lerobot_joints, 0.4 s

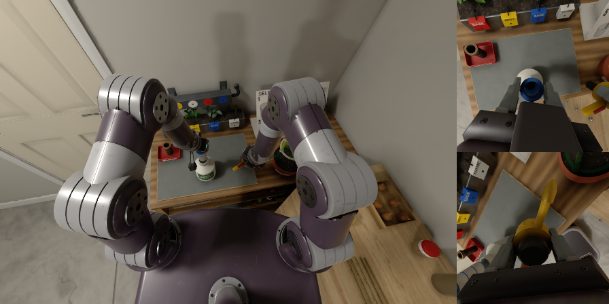R joints -16 25 43 107 1 -17 -133, 412 -90 211, 35 9 -93, -48 -83 -27, 62. L joints -9 11 49 104 -1 -10 1, 445 125 268, 43 -7 -90, -16 -99 0, 46. Torso joints 892. Base. Camera 10 1 953, 52 0 -86, 1 -100 0
{"right_j1.pos": -16.0, "right_j2.pos": 25.0, "right_j3.pos": 43.2, "right_j4.pos": 107.4, "right_j5.pos": 1.3, "right_j6.pos": -17.2, "right_j7.pos": -133.2, "right_grip.pos": 65, "left_j1.pos": -9.5, "left_j2.pos": 10.7, "left_j3.pos": 49.3, "left_j4.pos": 104.0, "left_j5.pos": -0.6, "left_j6.pos": -9.8, "left_j7.pos": 0.7, "left_grip.pos": 49, "t1.pos": 892.4, "forward.pos": 0.0, "left.pos": 0.0, "turn_left.pos": 0.0}

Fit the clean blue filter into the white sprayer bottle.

{"right_j1.pos": -15.9, "right_j2.pos": 24.9, "right_j3.pos": 43.1, "right_j4.pos": 107.5, "right_j5.pos": 1.3, "right_j6.pos": -17.2, "right_j7.pos": -133.1, "right_grip.pos": 54, "left_j1.pos": -9.5, "left_j2.pos": 13.8, "left_j3.pos": 51.2, "left_j4.pos": 102.2, "left_j5.pos": -0.4, "left_j6.pos": -13.1, "left_j7.pos": 0.6, "left_grip.pos": 44, "t1.pos": 892.5, "forward.pos": -0.1, "left.pos": 0.0, "turn_left.pos": 0.0}
